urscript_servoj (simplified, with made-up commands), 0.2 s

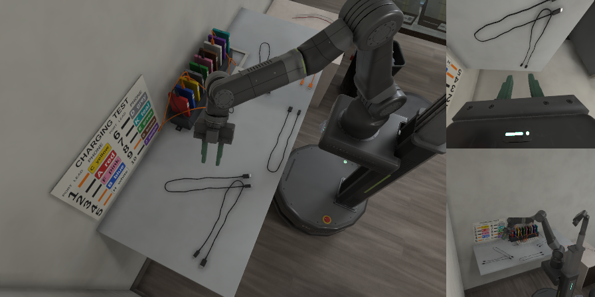R joints -44 40 64 36 62 106, 476 482 225, -14 57 -81, -97 -25 0, 32. Torso joints 485. Base. Camera 289 785 991, 20 -41 -89, -90 -44 0
servoj([-0.7616, 0.6968, 1.1121, 0.6203, 1.0768, 1.8505])
rq_move(180)
set_torso([0.485])
set_base([0.000, 0.000, 0.0000])

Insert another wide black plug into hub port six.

servoj([-0.8195, 0.7387, 1.1797, 0.7947, 0.8625, 1.8117])
set_base([0.000, 0.000, 0.0004])
